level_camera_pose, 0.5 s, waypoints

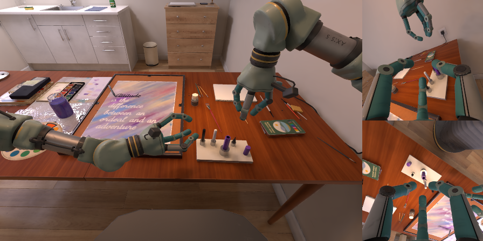R 194 308 380, 0 100 0, -100 0 0, 30, tips 0 -23 146, 20 11 146, -20 11 146. L 25 355 351, 92 0 39, 39 0 -92, 44, tips 0 30 147, 26 -15 147, -26 -15 146. Base. Head 0 42. Camera 1311, 0 67 74, 100 0 0
R549577345500600500400500500030t500500500i500500500m500500500 L506589338592500539539500408044t500500500i500500500m500500500 B500500500 E500500

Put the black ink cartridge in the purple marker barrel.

R523603363500600500400500505029i500500501m500500501 L514615338589500545545500411044
